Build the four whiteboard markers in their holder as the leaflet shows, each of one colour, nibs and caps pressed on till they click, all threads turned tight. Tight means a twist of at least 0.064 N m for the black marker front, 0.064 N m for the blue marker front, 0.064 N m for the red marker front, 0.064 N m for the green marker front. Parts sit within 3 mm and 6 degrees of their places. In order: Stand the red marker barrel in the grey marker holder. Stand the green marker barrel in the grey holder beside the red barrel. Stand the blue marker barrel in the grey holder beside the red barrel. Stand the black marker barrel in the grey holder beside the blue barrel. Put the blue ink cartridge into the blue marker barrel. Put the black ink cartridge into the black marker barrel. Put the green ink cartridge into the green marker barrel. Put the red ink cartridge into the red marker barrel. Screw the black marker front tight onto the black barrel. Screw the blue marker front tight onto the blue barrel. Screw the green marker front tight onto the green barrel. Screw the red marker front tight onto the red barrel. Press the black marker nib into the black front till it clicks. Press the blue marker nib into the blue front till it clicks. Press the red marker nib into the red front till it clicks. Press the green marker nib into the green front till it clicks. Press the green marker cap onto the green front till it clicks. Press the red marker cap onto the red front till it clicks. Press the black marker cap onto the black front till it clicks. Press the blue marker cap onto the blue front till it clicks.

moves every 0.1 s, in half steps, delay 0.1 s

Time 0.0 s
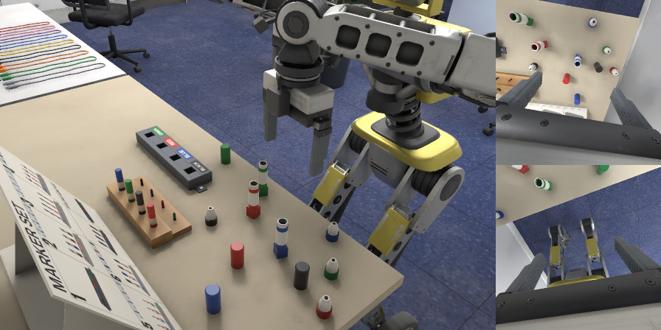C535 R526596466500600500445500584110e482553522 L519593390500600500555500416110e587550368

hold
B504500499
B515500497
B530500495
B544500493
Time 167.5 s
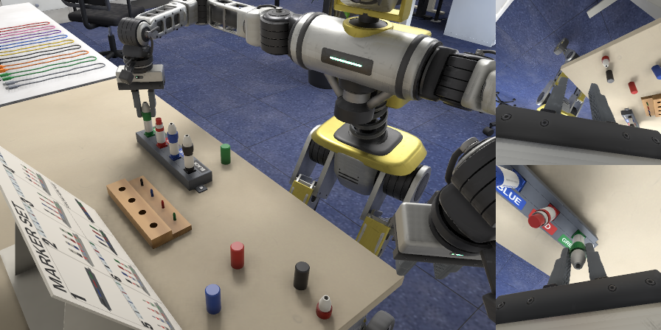C535 R434628490500600500400500500024e467575554 L555601337504592538401500511036e612559356

R500502500500522500500
hold
R500498500500492500500
R500498500500454500500
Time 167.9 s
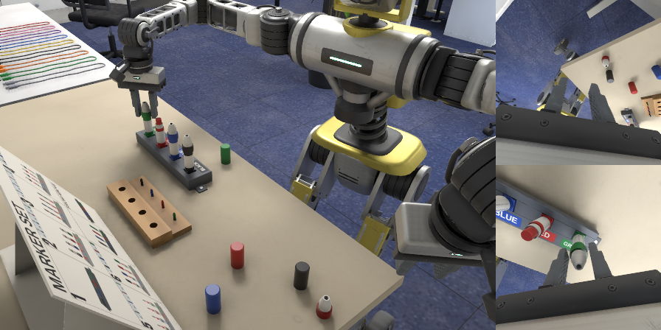C535 R434629490500600500402500518033e467575554 L555601337504592538401500511036e612559356

R500500500500414500500
R500500500500396500500
R500500500500394500500e498504501
R500500500500394500500
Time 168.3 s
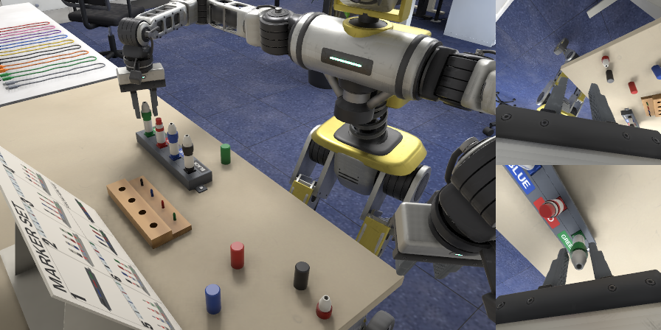C535 R434629490500600500410500456033e467575554 L555601337504592538401500511036e612559356

R499500498500392500500
R500500500500392500500
R500500500500394500500
R500500500500394500500
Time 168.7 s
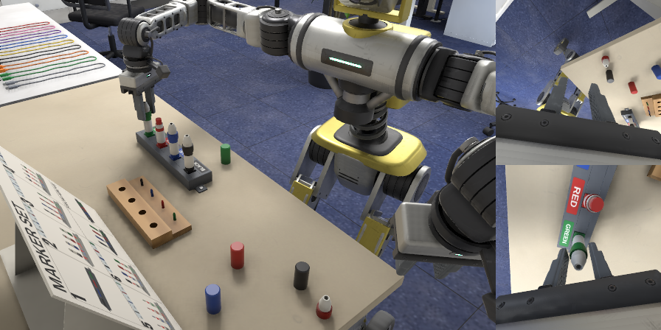C535 R434629490500600500461500408033e467575554 L555601337504592538401500511036e612560356

R500500500500394500500
R500500500500394500500e500506500 Le499500498
R500500500500392500500
R500498500500392500500
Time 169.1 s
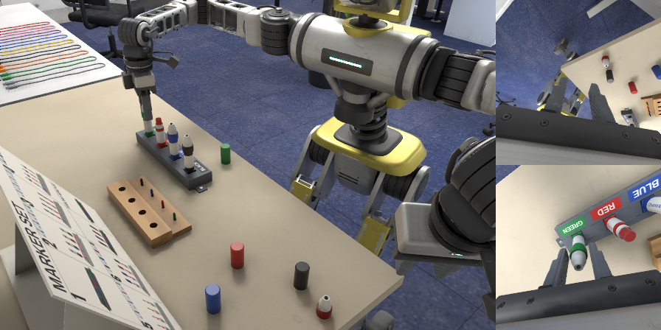C535 R434628490500600500549500413033e467576554 L555601337504592538401500511036e612560356

R500500500501394502500
R500500500500394500500
R500500500500394500500
R500500500500394500500
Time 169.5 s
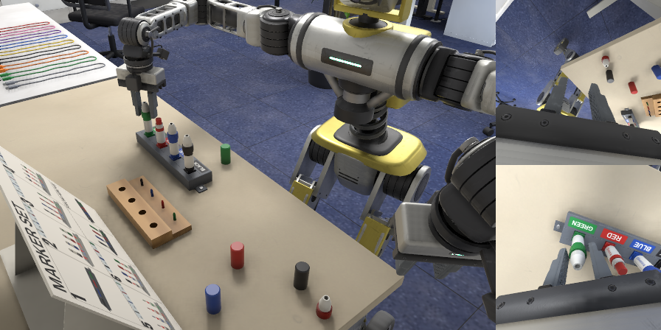C535 R434628490500600500597500476033e467575554 L555601337504592538401500511036e612560356

R500500500500392500500
R500500500500392500500
R500500500502394499500e499506498 Le500498500
R500500500502394499500
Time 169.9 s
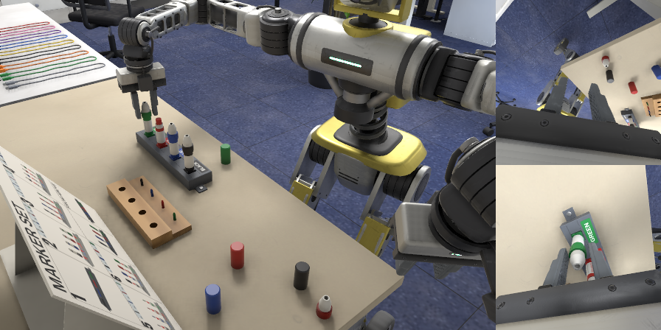C535 R434629490499600500589501546033e467575555 L555601337504592538401500511036e612560356

R500498500500394500500
R500500500500394500500
R500500500500392500500
R500500500500392500500
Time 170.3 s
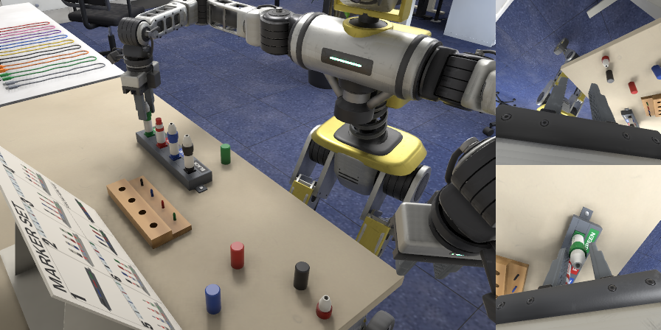C535 R434628490500600500518500598033e467576554 L555601337504592538401500511036e612559356

R500500500500394500500
R500500500500394500500
R500500500500400500500
R500500500501438502500
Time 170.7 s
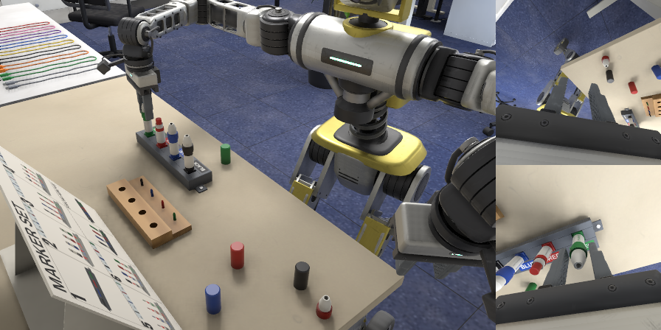C535 R434628490500600499441500581033e467575554 L555601337504592538401500511036e612559356

hold
R500500500500498500500
R500500500500500500486
hold
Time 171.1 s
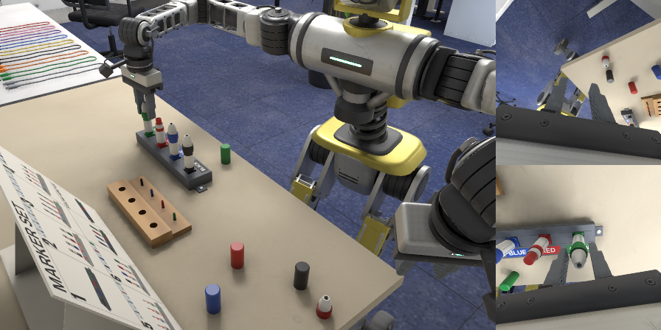C535 R434628490499600500427500569033e467575554 L555601337504592538401500511036e612559356

hold
hold
R500500500500500500494
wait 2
R500500500500542500500e499508498 Le500498500
R500500500500584500500
R500500500500596500500
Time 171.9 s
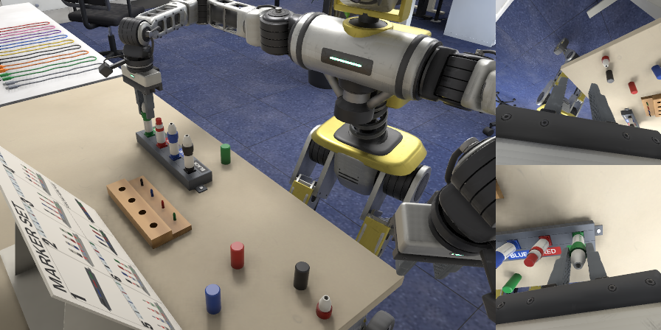C535 R434628490499600500437499577025e467576554 L555601337504592538401500511036e612559356

R500500500499596498500
R500500500500598500500
R500500500500598500500
R500500500500596500500
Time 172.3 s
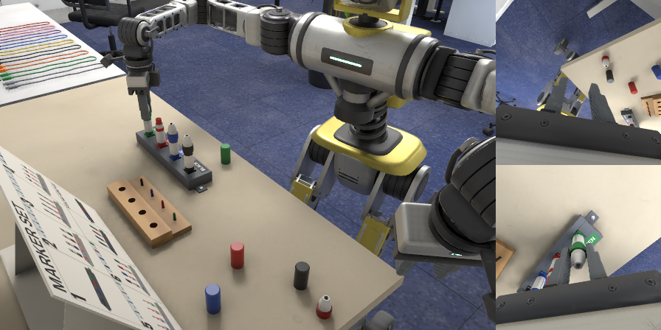C535 R434628490500600500506500600025e467576554 L555601337504592538401500511036e612559356

R500500500498596501500
R500500500498598501500
R500500500500598500500
R498500501500598500500e498504501
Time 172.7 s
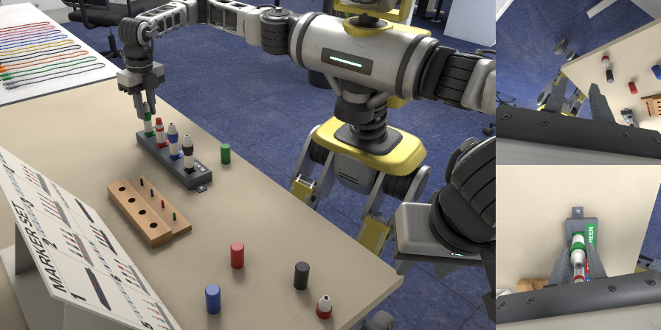C535 R434628490499600500571501570025e467575554 L555601337504592538401500511036e612559356

R500502500500598500500
R501502502500598500500
R501502502500590500500
R500500500500556500500
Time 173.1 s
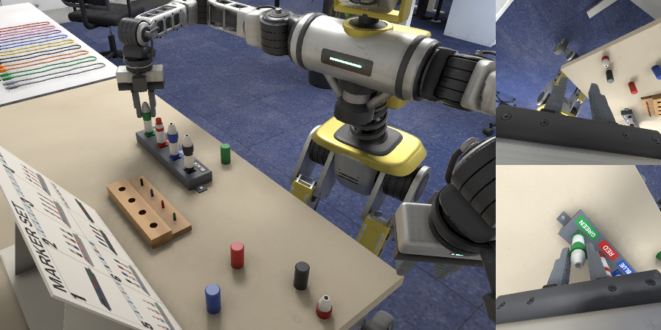C535 R434629490500600500600500503025e467575554 L555601337504592538401500511036e612559356

R500500500500520500500
hold
hold
R500500500500544500500
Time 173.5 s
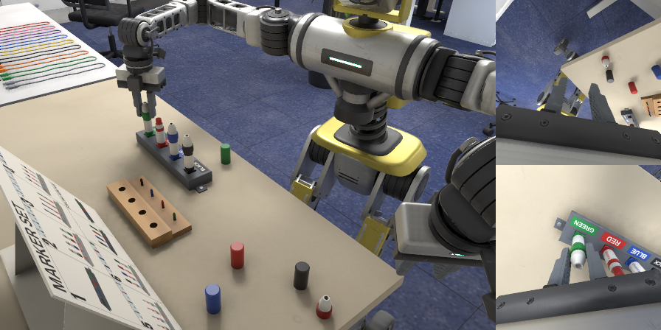C535 R434629490499600500598501479025e467575554 L555601337504592538401500511036e612559356

R500500500500582500500
R500500500500560500500
hold
R500500500500504500500
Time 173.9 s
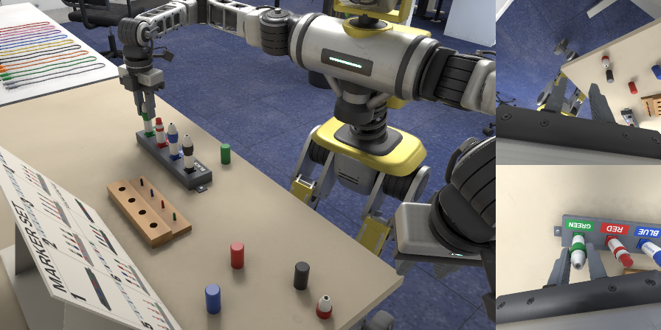C535 R434629490500600500583500444025e467575554 L555601337504592538401500511036e612559356

hold
hold
R500500500500500500514
hold
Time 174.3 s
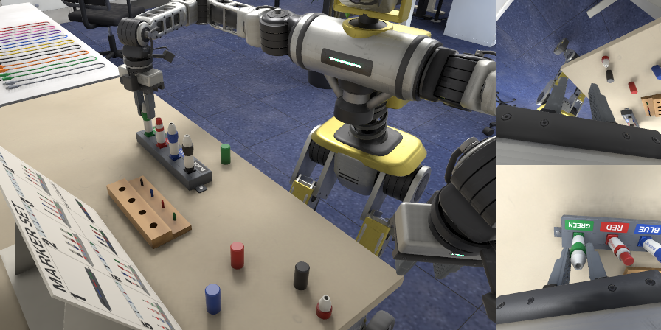C535 R434629490500600500582500442025e467575554 L555601337504592538401500511036e612559356

hold
hold
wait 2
R500476500
R503450498
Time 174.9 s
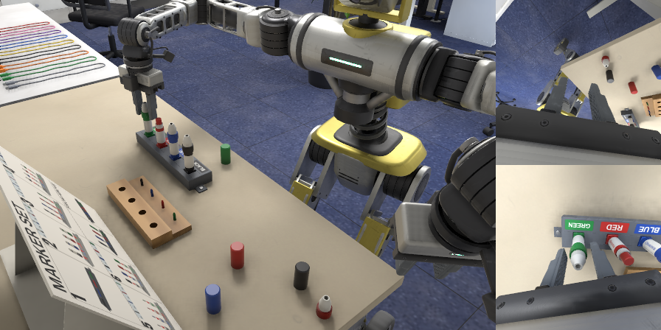C535 R434629490500600500582500442039e467575554 L555601337504592538401500511036e612559356

R514436482500506500500
R526436465502512499504
R541454442503518498500
R555478424503522498500
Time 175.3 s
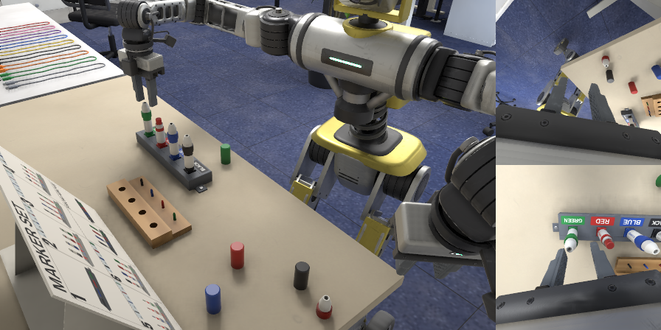C535 R437616486500600500579500439040e464575551 L555601337504592538401500511036e612559356

R561492416503524498500
R563494415505524496500
R561496416503524495500
R563498418502526496500e463496414 Le500500500
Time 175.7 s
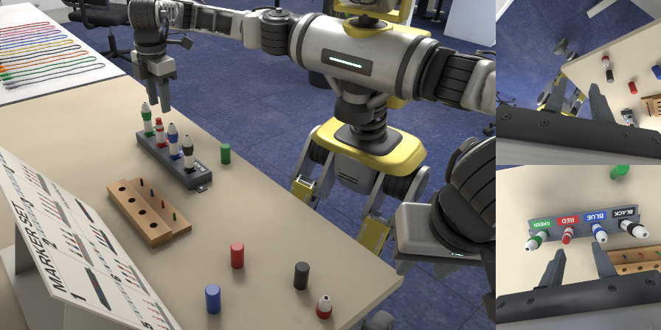C535 R450612468502600503567501426043e454576536 L555601337504593538401500511036e612559356

R563498418502526496500
R563498415502524496500
R563500415502524496500
R561500416501526494500
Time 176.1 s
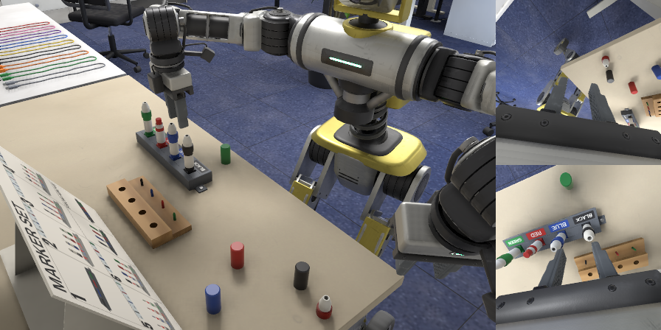C535 R464612450506600505552501415043e446576515 L555601337504593538401500511036e612559356

R561500416501526494500
R563500415499524496500
R563502415500524497500e511490407
R561502416502524496500
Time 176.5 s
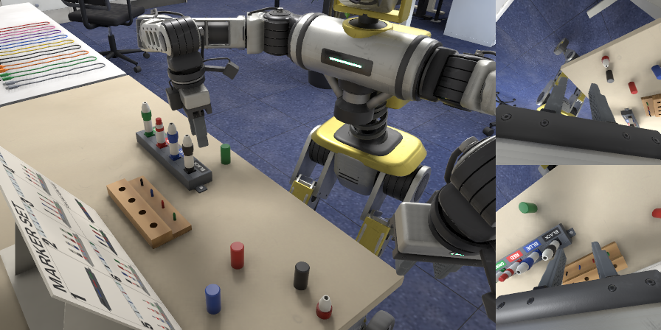C535 R478612431510599504535500406043e445576493 L555601337504593538401500511036e612559356

R563502415501524494500
R563502415499524496500
R561504416499524496500
R561506416499524496500
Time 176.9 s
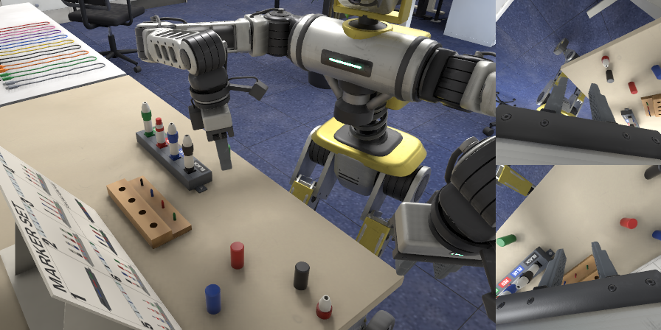C535 R492612412514599503517501401043e451574472 L555601337504593538401500511036e612560356

R563508415499526496500
R563508415498526494500
R561510416498524494500
R561512416498524497500
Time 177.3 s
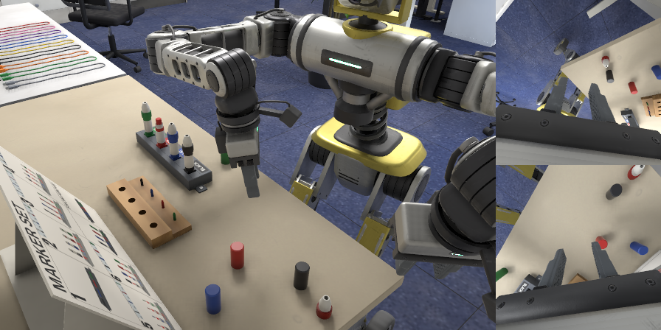C535 R506614393518598500497501400043e461574455 L555601337504593538401500511036e612560356

R563516415498524497500
R560520415496524495500
R559526416496524495500
R557534420496526495500
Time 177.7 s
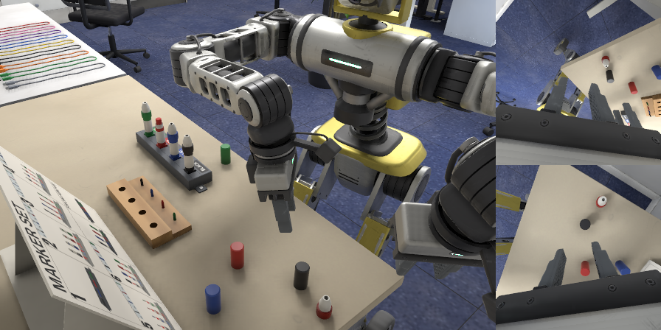C535 R520617375521598496479501402043e476574441 L555601337504593538401500511036e612560356

R553550428496526495500
R542564439498524497500
R526566462498520497500
R511556481498514497500
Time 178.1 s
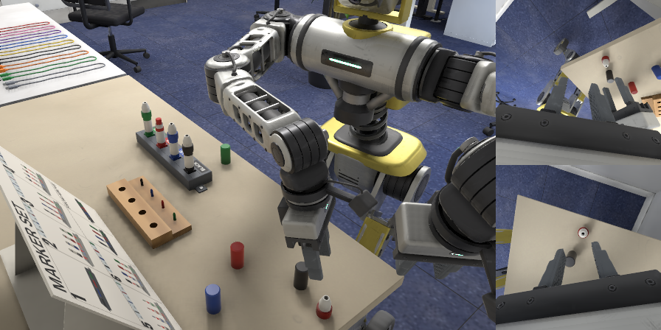C535 R531628359523597491461501408043e494578431 L555601337504593538401500511036e612560356

R499534493
hold
R500500500498500501500
R498500501
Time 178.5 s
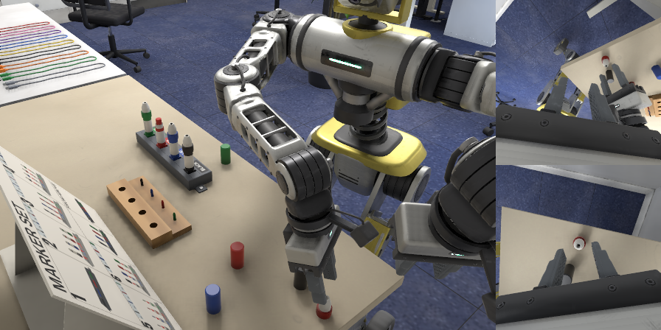C535 R533635356523597489455501411043e496583431 L555601337504592538401500511036e612560356

hold
R499504498
R506516498
R510530497
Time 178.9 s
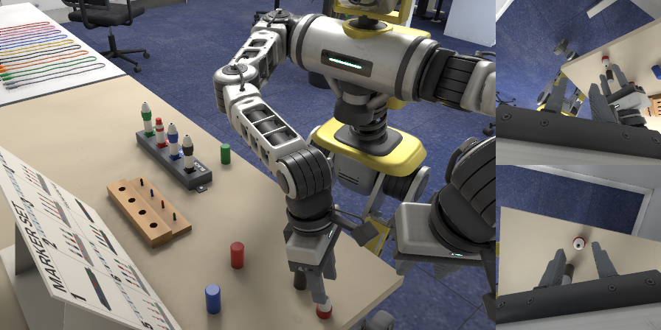C535 R533636356523597488455500411043e496583431 L555601337504592538401500511036e612560356

R509534498
R502534499
R500534500
R500534500
